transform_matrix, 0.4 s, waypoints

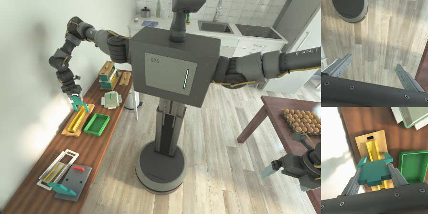R 89 -668 158, 1 0 -100, -24 97 0, 63. L 377 480 432, 0 0 -100, 0 100 0, 110. Base. Camera 668 116 936, -67 -18 -72, -31 95 5
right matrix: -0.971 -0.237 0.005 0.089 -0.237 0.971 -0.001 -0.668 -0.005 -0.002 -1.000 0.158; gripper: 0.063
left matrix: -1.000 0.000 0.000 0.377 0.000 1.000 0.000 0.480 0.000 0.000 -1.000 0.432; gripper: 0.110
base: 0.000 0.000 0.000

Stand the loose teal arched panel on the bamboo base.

right matrix: -0.971 -0.237 0.005 0.089 -0.237 0.971 -0.001 -0.668 -0.005 -0.003 -1.000 0.146; gripper: 0.053
left matrix: -1.000 0.001 0.000 0.377 0.001 1.000 -0.001 0.480 0.000 -0.001 -1.000 0.432
